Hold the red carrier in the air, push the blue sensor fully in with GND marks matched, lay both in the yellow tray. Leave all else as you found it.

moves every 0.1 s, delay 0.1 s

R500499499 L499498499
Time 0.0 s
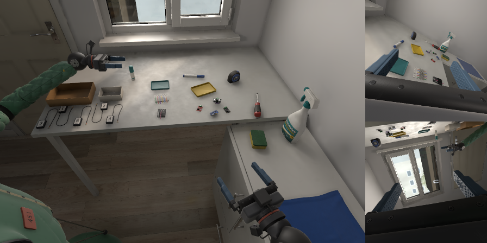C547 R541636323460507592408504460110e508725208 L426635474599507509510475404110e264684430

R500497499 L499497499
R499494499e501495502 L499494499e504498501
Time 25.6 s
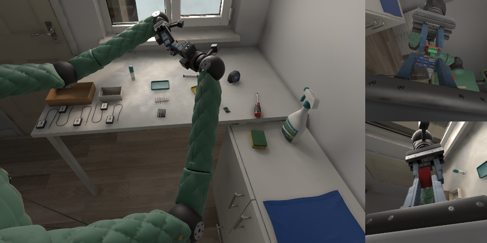C547 R493598441441506581543587524024e501662292 L489601441529514405457414474044e364630439

hold
hold
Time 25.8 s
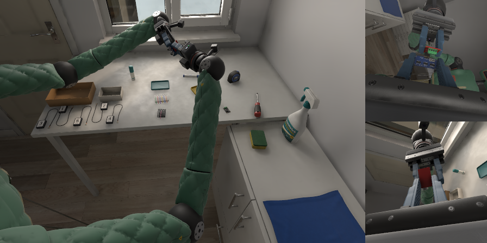C547 R493598441441506581543587525024e501662292 L490601440529514405457414474044e364630439

hold
L504498494
L505497493
L505497492
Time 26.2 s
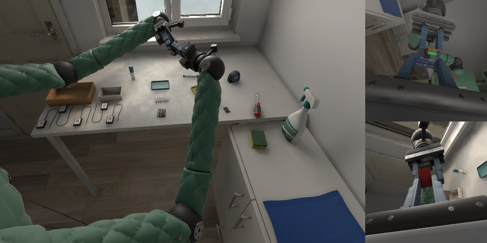C547 R493598441441506581543587525024e501662292 L490601440529514405457414474044e365630439

L504498493
L502498495
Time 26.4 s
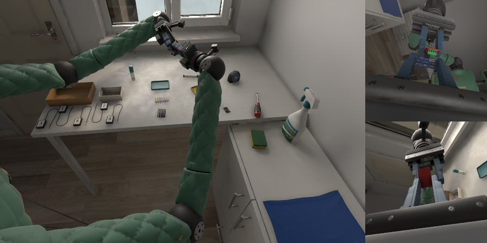C547 R493598441441506581543587525024e501662292 L490601440529515405457414474044e365630439

L499499497
L498499499
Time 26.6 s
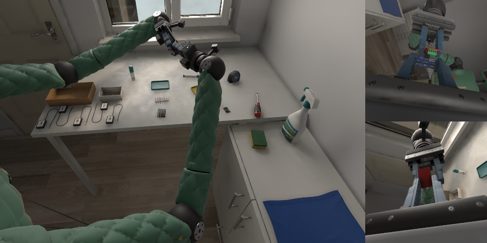C547 R493598441441506581543587525024e501662292 L490601440529514405457414474044e365630439

L498499499
L499499499
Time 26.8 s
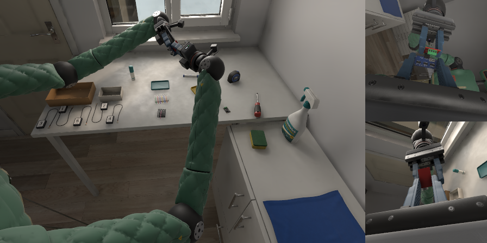C547 R492598441441506581543587525024e501662292 L489601441529514405457414474044e364630439

hold
L500498498
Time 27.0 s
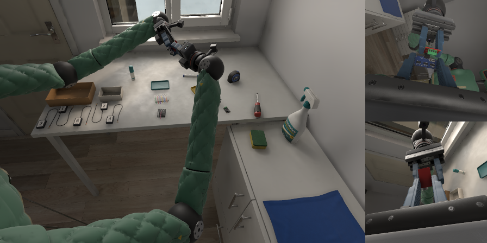C547 R492598441441506581543587525024e500662293 L489601441529514405457414474044e364630439

hold
R499499499500500500512
hold
R499499499
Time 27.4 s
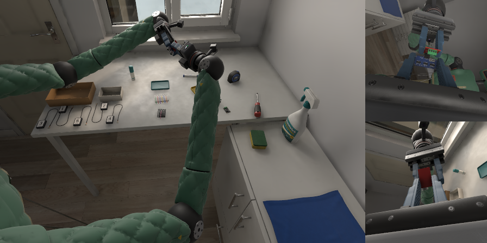C547 R492598441441506581543587525024e500662293 L489601441529514405457414474044e364630439

hold
R501498497 L499499499
